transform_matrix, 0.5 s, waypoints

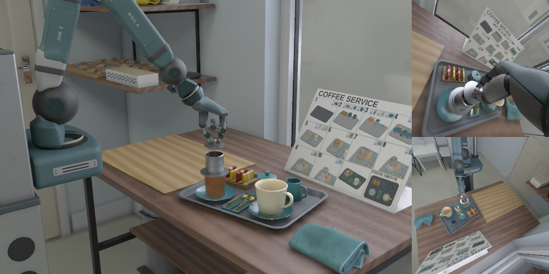R 458 -135 182, 0 0 -100, 93 -36 0, 1, tips 15 36 124, 16 60 125, 6 45 63. Base. Camera -287 -1201 586, 53 79 -29, 83 -56 -2
matrix: 0.360 0.933 0.004 0.458 0.933 -0.360 0.002 -0.135 0.004 0.003 -1.000 0.182; gripper: 0.001; thumb: 0.015 0.036 0.124; index: 0.016 0.060 0.125; middle: 0.006 0.045 0.063
base: 0.000 0.000 0.000

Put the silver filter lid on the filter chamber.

matrix: 0.369 0.929 0.002 0.457 0.929 -0.369 -0.001 -0.140 0.000 0.002 -1.000 0.181; gripper: 0.000; thumb: 0.016 0.048 0.121; index: 0.017 0.049 0.122; middle: 0.006 0.044 0.063
